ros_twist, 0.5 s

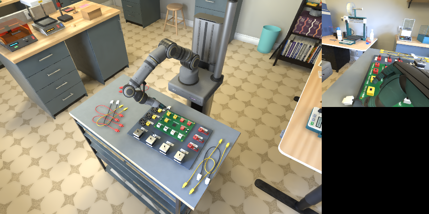R 424 48 943, -64 9 -77, 12 99 2, 21, tips 12 16 105, 13 62 106, 5 37 62. Base. Camera 1009 553 1758, -51 -45 -73, -62 78 -5

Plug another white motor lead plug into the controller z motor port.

twist: {linear: {x: -0.036, y: 0.010, z: -0.057}, angular: {x: -0.02, y: 0.07, z: 0.27}}
gripper: {position: 0.020}
thumb: {thumb_x: 0.000, thumb_y: 0.000, thumb_z: 0.000}
index: {index_x: 0.000, index_y: 0.000, index_z: 0.000}
middle: {middle_x: 0.000, middle_y: 0.000, middle_z: 0.000}
cmd_vel: {linear: {x: 0.000, y: 0.000}, angular: {z: 0.000}}
